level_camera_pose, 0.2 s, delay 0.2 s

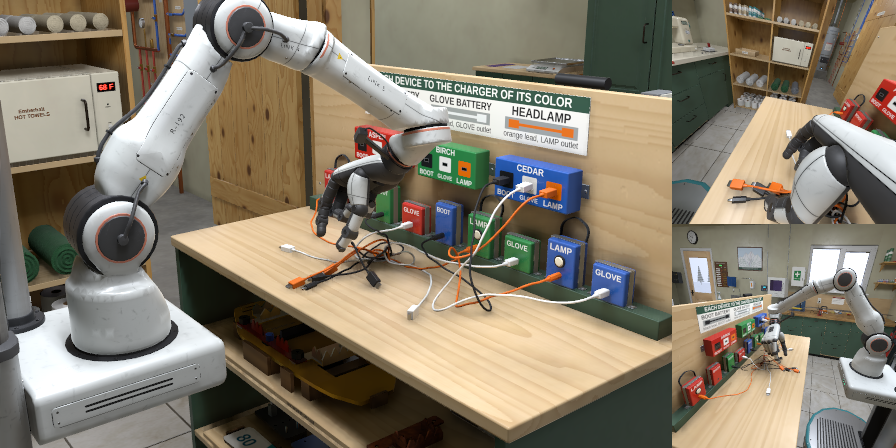R -19 483 1479, -38 91 -17, -44 -2 90, 45, tips 22 21 175, 21 112 176, 8 61 106, -14 57 94, -30 55 84. Base. Camera 570, -1 30 95, 100 2 0
R495621620462591483456498590045t500500500i500500500m500500500r500500500l500500500 B500500500

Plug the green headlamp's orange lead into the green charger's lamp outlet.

R494624620464590475442500582045t500500501
